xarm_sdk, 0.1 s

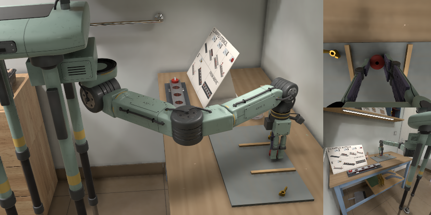R 827 -148 37, 0 0 -100, -9 -100 0, 36. Base. Camera 307 -1112 809, 10 87 -49, 99 -14 -4
arm.set_servo_cartesian([826.6, -148.1, 36.9, 179.9, -0.2, -5.1])
arm.set_gripper_position(252)
base.move(0.0, 0.0, 0.0)

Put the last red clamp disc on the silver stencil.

arm.set_servo_cartesian([826.5, -148.1, 67.7, 179.9, -0.2, -5.1])
arm.set_gripper_position(185)
